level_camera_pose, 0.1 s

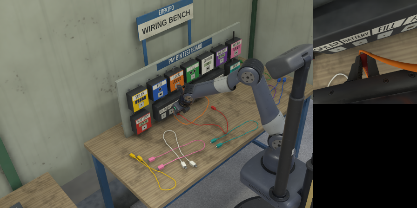R 14 1175 1533, -33 85 41, 78 0 63, 14. Base. Camera 1242, -5 58 81, 100 8 0
R504794633467585541578500563014 B500500500

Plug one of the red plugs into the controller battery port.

R503794634462580547578499563000
